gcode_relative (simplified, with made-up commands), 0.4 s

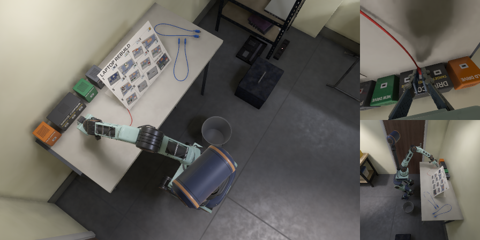R 692 138 64, 65 -3 -76, 4 100 -1, 10. Base. Camera -42 269 1501, 18 -28 -94, -85 -53 0

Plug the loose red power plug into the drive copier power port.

G91 G1 X10.2 Y-0.8 Z-2.2 A0.2 B0.0 C-0.2 S0.0
